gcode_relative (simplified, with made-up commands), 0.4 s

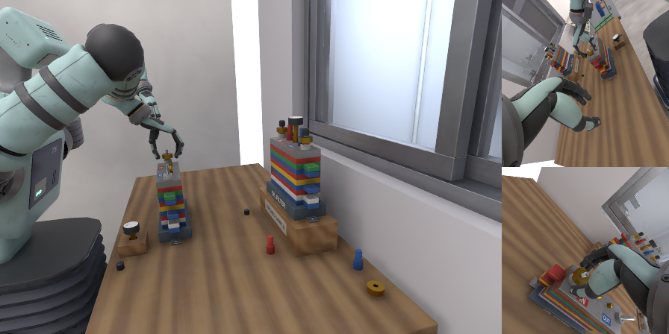R 420 71 982, 1 0 -100, 100 -2 1, 38, tips 12 14 105, 20 65 106, 5 65 106. L 371 340 1042, 0 0 -100, -50 87 0, 34, tips 13 -16 104, 20 -62 105, 5 -63 105. Base. Camera 450 -800 1180, 23 93 -28, 97 -25 -5

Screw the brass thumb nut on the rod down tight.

T1 G91 G1 X-1.0 Y0.0 Z-0.5 A-0.1 B0.1 C44.8 S38.6
T2 G91 G1 X0.0 Y0.0 Z0.0 A0.0 B0.0 C0.0 S34.5
